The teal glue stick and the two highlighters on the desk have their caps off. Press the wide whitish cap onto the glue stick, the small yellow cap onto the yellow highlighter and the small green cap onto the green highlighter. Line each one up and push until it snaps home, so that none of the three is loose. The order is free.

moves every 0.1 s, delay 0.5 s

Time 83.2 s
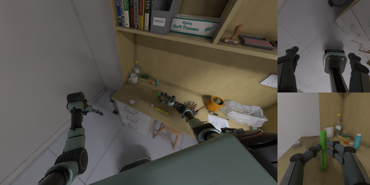C550 R546669386422500562562497578010t500486645i512513647m488513646e581622287 L406669334500600500596500528126t500575645i512426647m488426647e428623259

R503483502494495492500
R506485504489491484500
R507487506487490479500
R506492506486491478500
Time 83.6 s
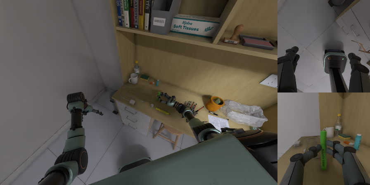C550 R546668386422501562562498578009t500486645i512513646m488512646e581622286 L406669334500600500596500528126t500575645i512426647m488426647e428623259

R503496505486492478500
R502498504486493478500
R501501503485494477500
R501505502485495476500
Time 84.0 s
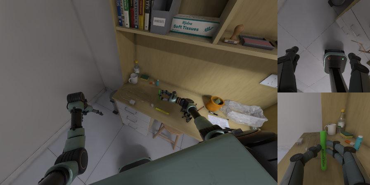C549 R548663388418524552553497585009t500486645i512513646m488512646e590619284 L406669334500600500596500528126t500575645i512426647m488426647e428623259

R500508501486496475500
R499511500487498475500
R498513499488499475500
R497516498488500474500
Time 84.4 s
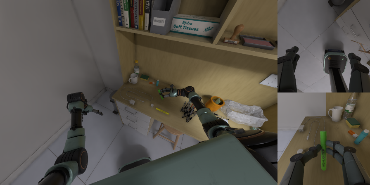C550 R549664390427558535543500590009t500486645i512513646m488512646e590615291 L406669334500600500596500528126t500575645i512426647m488426647e428623259

R497519497489501474500
R497521497490501474500
R497521496491501477500
R497519496493502480500
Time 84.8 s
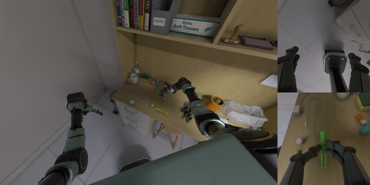C550 R550669390452586518540503592009t500486645i512513646m488512646e580614300 L406669334500600500596500528126t500575645i512426647m488426647e428623259

R499515497496502487500
R500511498499501494500
R501507498
R501504498
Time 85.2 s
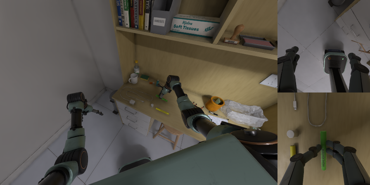C550 R549679389485599504543502590009t500486645i512513646m488512646e564613307 L406669334500600500596500528126t500575645i512426647m488426647e428623259

hold
hold
hold
hold
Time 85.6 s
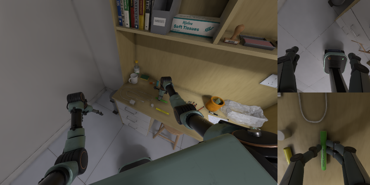C550 R549684388498600501544500590009t500486645i512513646m488512646e558612309 L406669334500600500596500528126t500575645i512426647m488426647e429623259

hold
R500500498
R500500498500500499500
hold
R500500499
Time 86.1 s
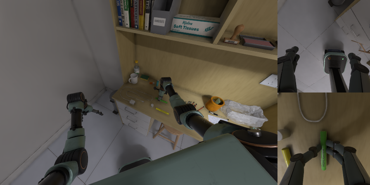C550 R549685388498600501544500590009t500486645i512513646m488512646e558612309 L406669334500600500596500528126t500575645i512426647m488426647e428623259

hold
Rt500507497i500494498m500495498
Rt500503499i500498499m500498499
Rt500499500i500501500m500501500
Rt500498500i500502500m500502500
Rt500497500i500503500m500503500
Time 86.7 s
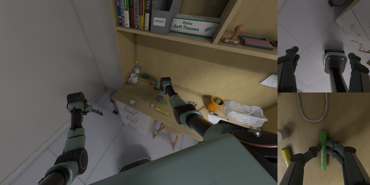C550 R550685389498600501544500590009t500486645i512513646m488512646e558611310 L406669334500600500596500528126t500575645i512426647m488426647e429623259

Rt500497500i500503500m500503500
hold
Rt500499500
R500496498t500496500i500504500m500505500
R500488498t500492500i500508500m500508500
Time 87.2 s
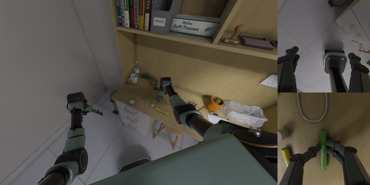C550 R550685388498600501544500590015t500483645i512516646m488515646e558611310 L406669334500600500596500528126t500575645i512426647m488426647e428623259

R500479499501497499500
R498477498505481495500m500505500
R495477495509465490500
R491478491511456487500
